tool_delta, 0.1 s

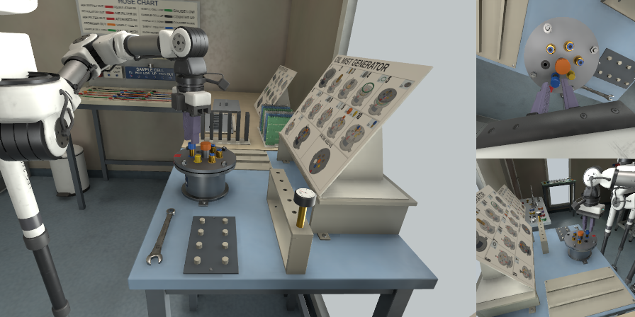R -108 232 654, 0 100 0, 61 0 -79, 24. Camera 1237, 2 40 92, 100 -5 0

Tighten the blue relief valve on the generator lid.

R500500500500500442500
